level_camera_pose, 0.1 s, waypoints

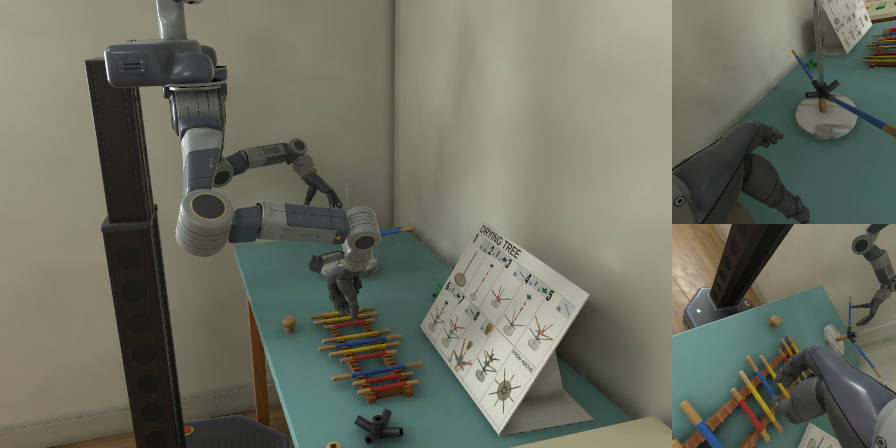R 13 598 1178, 22 98 -1, -52 13 84, 18, tips 15 30 125, 23 63 125, 6 63 125, -10 40 66, -21 39 60. L -70 601 1892, -11 95 -29, -95 -1 33, 96, tips 15 12 123, 21 -106 124, 4 -106 125, -13 -107 122, -28 -104 102. Base. Camera 718, -1 32 95, 100 3 0
R503649545522598499448513584018t500500500i500500500m500500500r500500500l500500500 L483650723489595471405499533096t500500500i500500500m500500500r500500500l500500500 B500500500

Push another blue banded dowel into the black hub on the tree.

R515655528507599492468510594018 L482650723488595471406498533096
